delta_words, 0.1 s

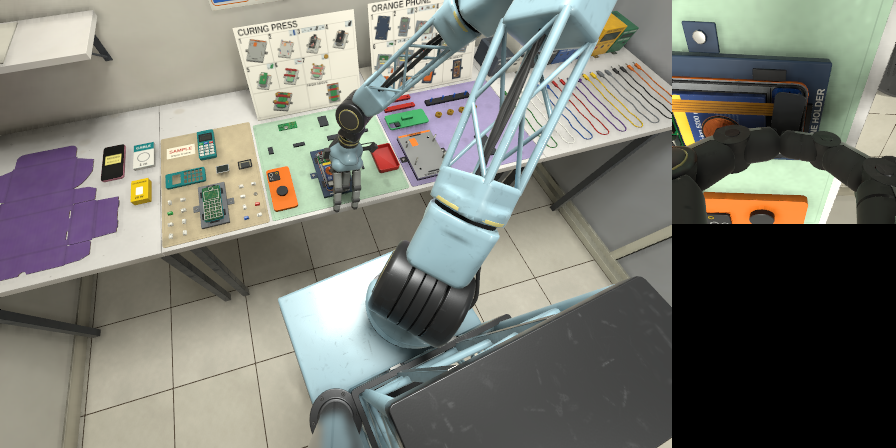R 4 796 572, -17 98 -5, 27 0 -96, 0, tips 0 -14 158, 30 100 173, 0 5 159, -30 100 173. Base. Camera 831, 0 89 46, 100 0 0

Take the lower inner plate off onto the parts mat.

R up 4 near 1 open 4t500496500i500513493m500508501r500512493 B500500500
